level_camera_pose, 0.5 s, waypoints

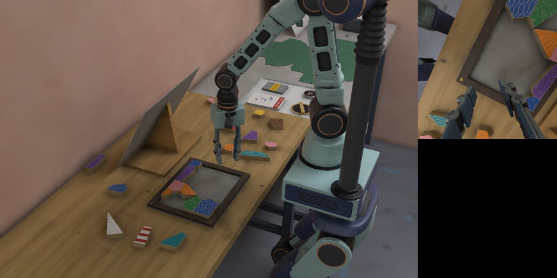R 52 991 1460, 1 100 0, -96 1 -28, 45. Base. Camera 1086, 0 54 84, 100 1 0
R513748615501600500404501472045 B500500500

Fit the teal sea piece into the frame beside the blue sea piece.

R523749631501600500433500426045
